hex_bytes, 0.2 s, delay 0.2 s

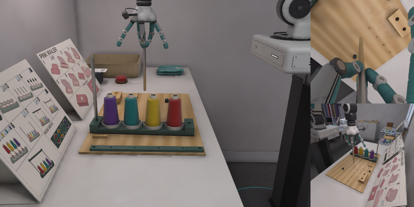R -45 187 1196, -1 100 1, 13 0 99, 6, tips 0 -11 146, 97 -31 142, 6 8 147, -7 9 146, -93 -30 143. Base. Camera 471, 0 35 94, 100 -1 0

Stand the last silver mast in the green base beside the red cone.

63C6687D7800800800FFF8008008007E680880D800800800800800800800800800800800800
